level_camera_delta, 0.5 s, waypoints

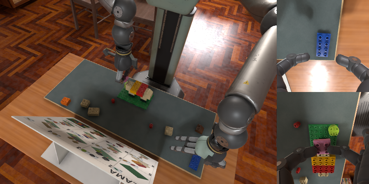R -37 570 501, 0 100 0, 38 0 93, 17, tips 0 -19 129, 23 81 144, 0 15 131, -23 84 143. L 257 631 167, -1 100 0, 87 0 -50, 46, tips 0 33 130, 23 -102 129, 0 -31 131, -23 -103 129. Base. Camera 688, 4 80 59, 100 -5 0

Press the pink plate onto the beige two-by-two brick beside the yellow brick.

R529500489500508499485t500508496i500498500m500489494r500495502 L499500500500500500486t500493499i500500500m500506500r500500501 B500500500
